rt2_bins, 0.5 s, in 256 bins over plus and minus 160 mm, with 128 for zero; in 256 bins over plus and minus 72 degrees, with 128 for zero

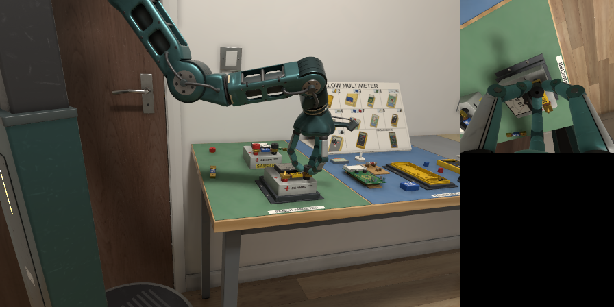R 367 -399 84, 0 0 -100, -100 1 0, 19, tips 0 -18 152, 15 9 152, -15 9 152. Base. Camera -276 -637 352, 74 58 -34, 62 -78 3

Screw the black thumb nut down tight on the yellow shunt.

0 128 127 128 128 128 59 217 128 118 132 138 134 133 117 134 134 128 128 128
